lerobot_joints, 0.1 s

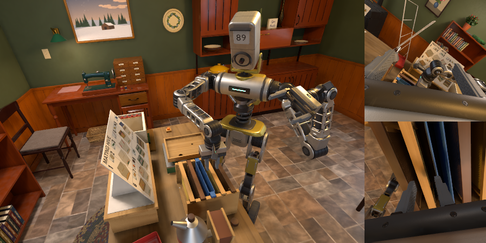R joints 90 3 -95 67 -88 85 19, 492 29 179, -1 0 -100, 70 -72 -1, 35. L joints 31 36 30 139 -102 85 28, 395 254 488, 83 -56 -7, -49 -78 39, 110. Torso joints 468. Base. Camera 1110 312 826, -70 -49 -51, -55 83 -5
{"right_j1.pos": 89.9, "right_j2.pos": 3.3, "right_j3.pos": -95.2, "right_j4.pos": 67.0, "right_j5.pos": -87.7, "right_j6.pos": 85.3, "right_j7.pos": 19.4, "right_grip.pos": 32, "left_j1.pos": 30.8, "left_j2.pos": 35.6, "left_j3.pos": 30.3, "left_j4.pos": 138.5, "left_j5.pos": -101.8, "left_j6.pos": 84.9, "left_j7.pos": 28.4, "left_grip.pos": 100, "t1.pos": 467.5, "forward.pos": 0.0, "left.pos": 0.0, "turn_left.pos": 0.0}

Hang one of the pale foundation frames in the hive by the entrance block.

{"right_j1.pos": 89.4, "right_j2.pos": 1.4, "right_j3.pos": -95.5, "right_j4.pos": 64.9, "right_j5.pos": -88.3, "right_j6.pos": 84.7, "right_j7.pos": 16.7, "right_grip.pos": 32, "left_j1.pos": 30.8, "left_j2.pos": 35.6, "left_j3.pos": 30.3, "left_j4.pos": 138.5, "left_j5.pos": -101.7, "left_j6.pos": 84.9, "left_j7.pos": 28.3, "left_grip.pos": 100, "t1.pos": 467.5, "forward.pos": 0.0, "left.pos": 0.0, "turn_left.pos": 0.0}
